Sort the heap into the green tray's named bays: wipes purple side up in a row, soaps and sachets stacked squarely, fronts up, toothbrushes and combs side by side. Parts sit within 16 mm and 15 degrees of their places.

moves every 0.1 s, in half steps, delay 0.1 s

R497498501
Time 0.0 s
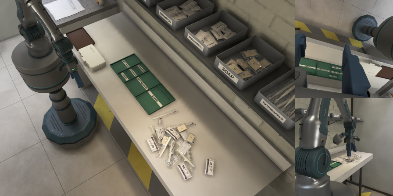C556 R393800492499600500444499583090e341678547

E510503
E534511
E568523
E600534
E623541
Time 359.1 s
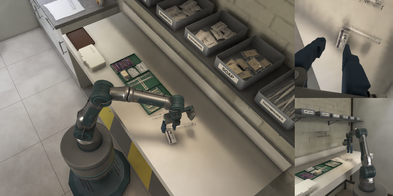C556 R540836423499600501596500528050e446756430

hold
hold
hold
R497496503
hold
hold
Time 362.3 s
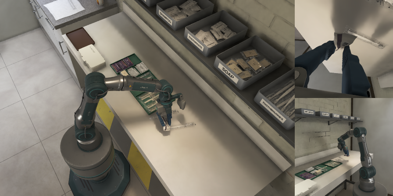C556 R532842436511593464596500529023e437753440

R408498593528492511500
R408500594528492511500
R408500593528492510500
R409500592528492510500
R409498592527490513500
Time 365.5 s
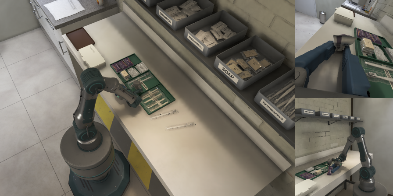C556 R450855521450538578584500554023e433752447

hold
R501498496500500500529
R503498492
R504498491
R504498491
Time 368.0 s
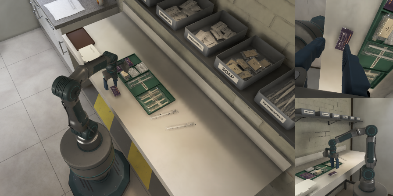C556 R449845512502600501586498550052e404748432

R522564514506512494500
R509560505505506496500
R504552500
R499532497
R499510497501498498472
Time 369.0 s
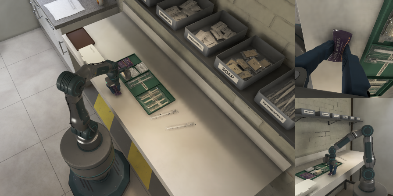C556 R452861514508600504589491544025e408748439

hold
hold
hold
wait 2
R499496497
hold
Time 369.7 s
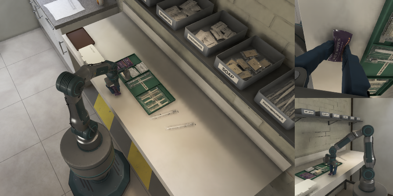C556 R451861514509599504589490544025e408748438

hold
hold
R499466497
R501434503
R512422526
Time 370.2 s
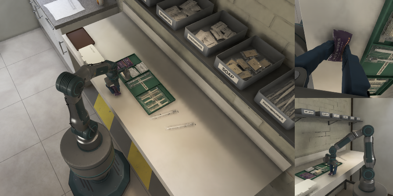C556 R451859514509600504589490544025e407748437

R525436557500498500500
R537464588500496500500
R545486603500496500500
R547498610500496500500
R548500611500496500500
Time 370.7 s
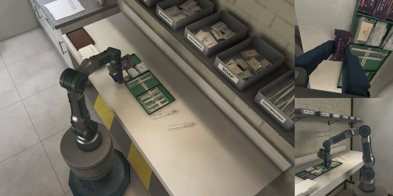C556 R459846530509599504588490546025e412749447

R548500611503494499500
R548500610503494499500
R549498610503494499500
R550498611503496499500
R549498610503496499500
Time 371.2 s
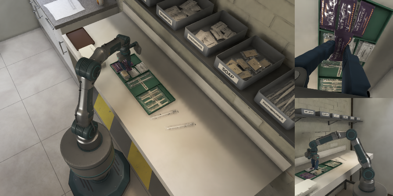C556 R471847559508600504586491550025e425758473

R548500607503494499500
R544502598
R536508583501496498500
R523522554500496500500
R513534527501498503500
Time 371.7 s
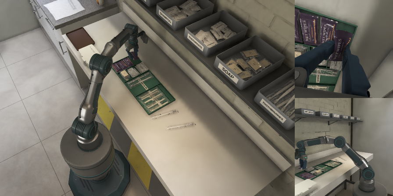C556 R483848586508600505584491553025e436776497

R506540509500500504500
R503538499
R499526497
hold
hold
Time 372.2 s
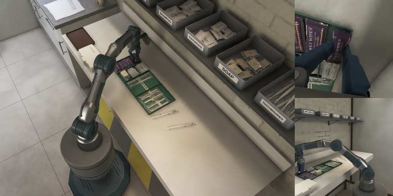C556 R485858590505600503584494554025e439782502

hold
R499498497499500502519
R501496498497500505500
R503496499496500507500
R504496500495500508500
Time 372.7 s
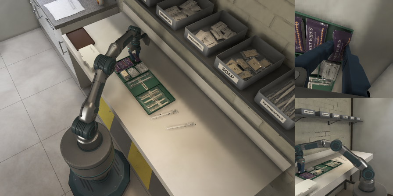C556 R485858590504600502584495554026e440783503

R504498500495500508500
R504496500495500508500
R502496501496500509500
hold
R499494497499500502500
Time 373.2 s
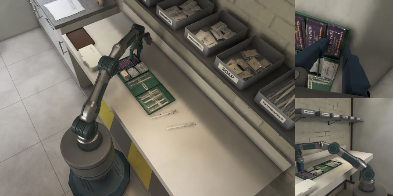C556 R486857591496600498584504554044e444790508

R497474493502500497500
R494452494504500493500
R483430486504500493500
R473426480
R467432477501500498500
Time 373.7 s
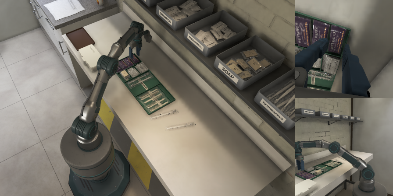C556 R485849590499600499584501554044e442786505

R472446477
R484468485
hold
R498498499
hold
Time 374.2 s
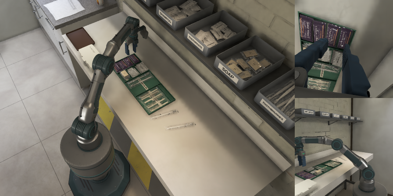C556 R480838587500600500584500554044e438780501

hold
hold
R500496496
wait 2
R498496496
hold
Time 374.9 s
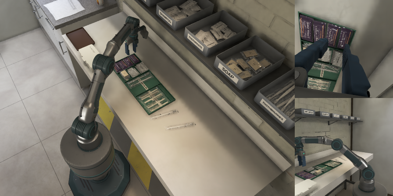C556 R479838587499600500584501554044e438780501

hold
R515496467501492498500
R531496437501486498500
R547494406500480500500
R552496394500476500500
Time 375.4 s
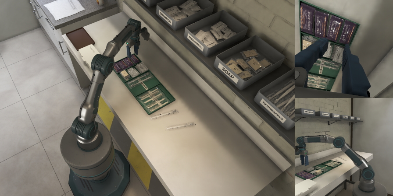C556 R484838578500600500580500559044e438775496

R556496389500474500500
R555494387500474500500
R556496388499474499500
R556496388499476499500
R556494388499476498500
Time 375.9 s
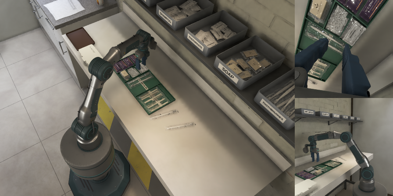C556 R498838550500600500564500577044e439763477

R556494387499474498500
R555496388499474498500
R556496387499474498500
R555496389497474499500
R554496388497476499500
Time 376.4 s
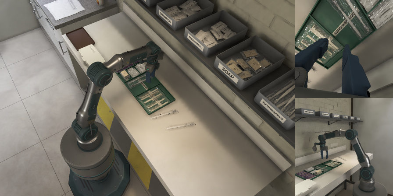C556 R513837521500600501544499590044e439758462

R556496388497476499500
R556496388499474498500
R556496389499474498500
R554494389498474499500
R557494389498474499500
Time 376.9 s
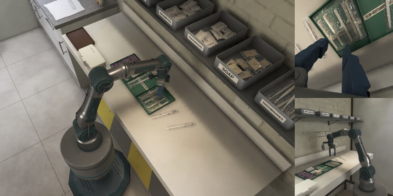C556 R528837492500600501523499597044e442756452

R555496389498474498500
R556496388498476498500
R555496390498476500500
R556496391498474500500
R554496391498474498500
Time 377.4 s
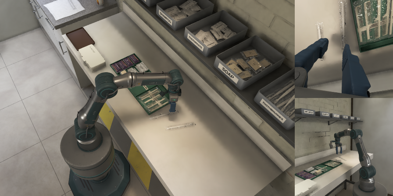C556 R543836463499600501499499600044e449758444

R554496392498474498500
R551496396498476498500
R544498411498480500500
R532496435498486500500
R516496464498492500500
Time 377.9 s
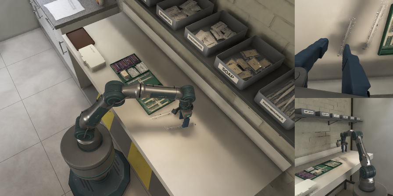C556 R556836437499600501478499598044e460763436

R503496488
hold
hold
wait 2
R497498503
R497498505
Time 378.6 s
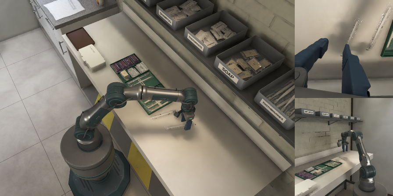C556 R557836434499600500476499597044e462765434

hold
R495496503
hold
hold
R493526519504502499500
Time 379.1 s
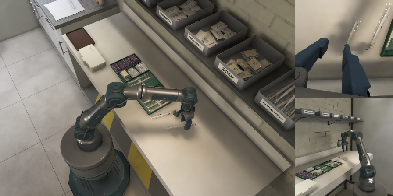C556 R557836435499600500476500597044e462765434

R489554536506504500500
R486574548508504502500
R487576548510504502500
R488568536
R492554519504502499500
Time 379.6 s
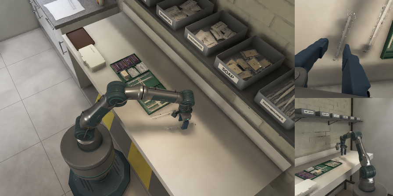C556 R555850444498600506479494598044e463765436

R494546507
R498542502
R498524502
R498508500
hold
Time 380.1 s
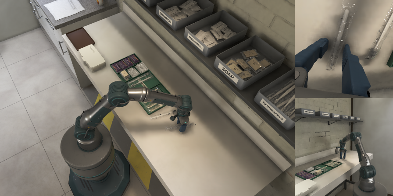C556 R554862446499600508480492598044e465766437

hold
R498500498502500500490
R499500494504504501500
R502500472504520501500
R504500452502538500500
R504500432500552500500
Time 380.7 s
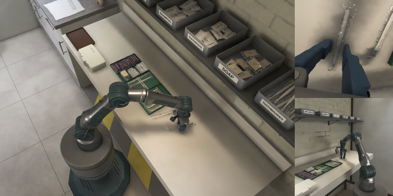C556 R555862444499600510485490598034e465767436

R499500426500558500500
R490500426500560500500
R480500430500562498500
R472500431498562499500
R464500432500560500500
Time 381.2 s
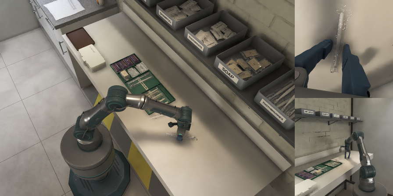C556 R554862426504599510536490593033e462765429

R457500434500560500500
R451500436500558500500
R441500442498552501500
R431500444499542501500
R422500444498524499500
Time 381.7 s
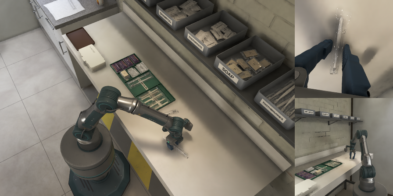C556 R543862410508599507577490562032e452759424

R417500447
R415500447
R416500449
R425500454
R437502462
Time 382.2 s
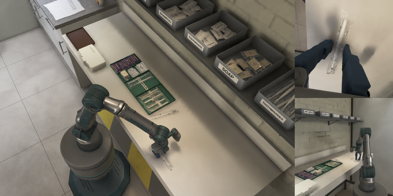C556 R523862396509599506584489554032e438753422

R465502477
R484500492
hold
hold
R499500502497500505507
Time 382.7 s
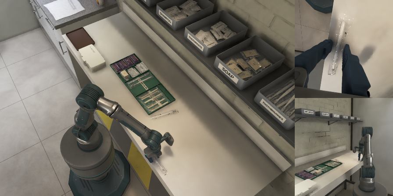C556 R515862391509599506584490554032e433752422

R502498501495500508500
R502498501494500506500
R503498499
R510498488
R519498474501498498495
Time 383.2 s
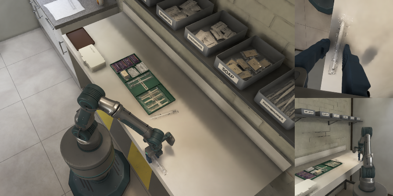C556 R515862391504600502584495554039e434752422

R517500473503498495500
R505500482505500492500
R483500482
R468500479502500494500
R472500484509500487500
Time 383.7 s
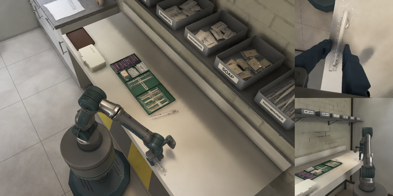C556 R517862385508600505584490554033e435753419

R485500493516498475500
R494500498519498470500
R497500501520500465500
R497500501519500467500
R497500498517500470500
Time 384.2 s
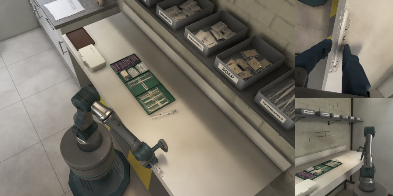C556 R513862383530593519579465551034e428751418

R498500499511500483500
R498500499503500495487
hold
hold
hold
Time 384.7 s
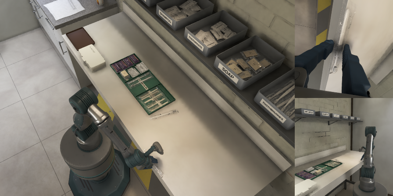C556 R513862383542586527573450546023e426751416

R499500502
R492500497
R485500493
R485500493
R492500497497498501479
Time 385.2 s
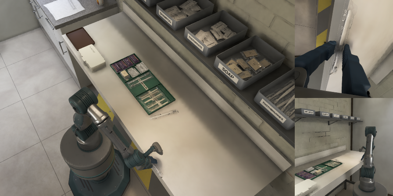C556 R512862382542586527573450546021e426751416

hold
hold
hold
R497500501500500500500
hold
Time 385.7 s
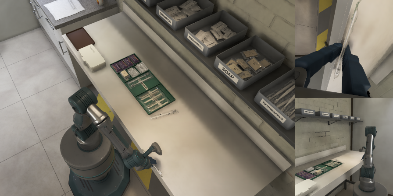C556 R511862382542587527573450547006e425751416

hold
hold
R503468509493500510500
R510434521487500520500
R518414552482494524500
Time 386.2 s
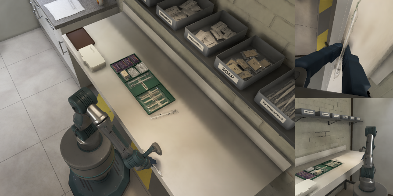C556 R511860382540588526574452547006e425751417

R520424582486488522500
R508452607492476512500
R491480621498466503500
R479496628503460500500
R477500630504458498500
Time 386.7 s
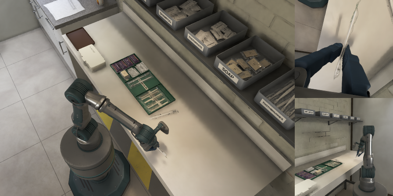C556 R514846404524595519571469564006e419749428

R478504630504458499500
R478504630504458499500
R477502629504458499500
R475502629506458499500
R476502629506458499500
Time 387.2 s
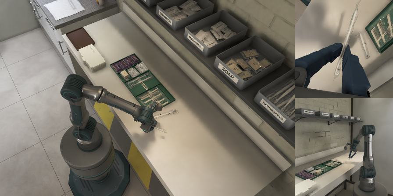C556 R509846437515595527543469585006e413748433

R476502629506456500500
R478502630506458500500
R479502631506458500500
R477502630506458501500
R476502629504458500500
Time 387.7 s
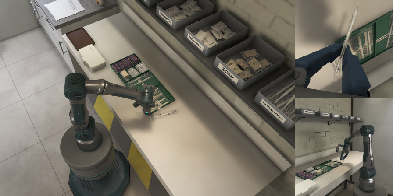C556 R504847470504594533509467594006e415748435

R476502628506458500500
R477502631506458500500
R479504630506458501500
R477502628506458501500
R477504622506460502500
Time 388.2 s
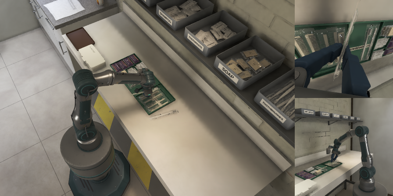C556 R499849503491594533474465590006e426750444

R479506614506462502500
R485518586504472502500
R490532552504484502500
R495542520504492500500
R499542506
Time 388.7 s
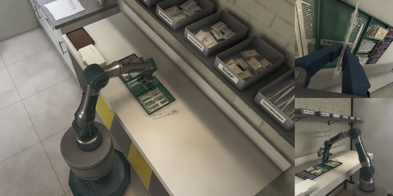C556 R495853528480593531451464579006e436755456

R500526500
R501510498
hold
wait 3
R499498497
hold
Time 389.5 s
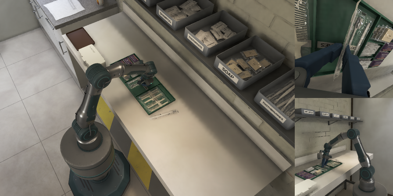C556 R495859529480593532450463578006e438756458

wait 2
R499496497500500500510
R499496497500500500508
hold
R498496499
R500484496
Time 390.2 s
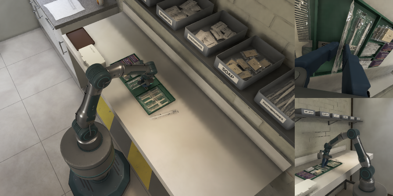C556 R495859528480593532450463578014e439756458

R504470491
R507458485498500499500
R507452481493500496500
R506446483475500486500
R505442484459500476500
